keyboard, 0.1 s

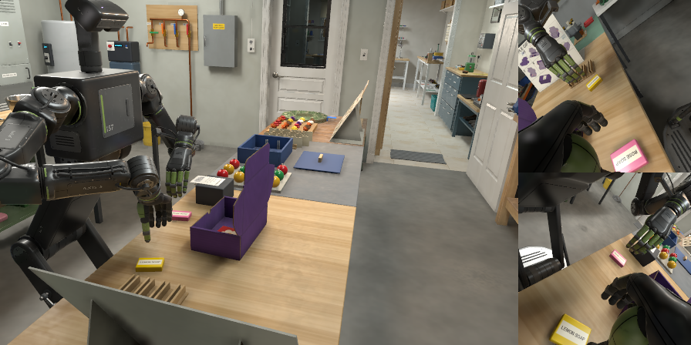R -274 510 931, 1 100 -3, -4 3 100, 64, tips 15 7 125, 21 87 125, 4 87 125, -13 87 122, -28 89 109. L -265 510 1215, 0 100 0, 10 0 100, 68, tips 15 -5 125, 21 -88 126, 4 -88 125, -12 -89 121, -27 -89 109. Base. Camera 617, 1 34 94, 100 -3 0

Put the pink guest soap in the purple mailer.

R> a2 s2 z4 little 0 1 -1
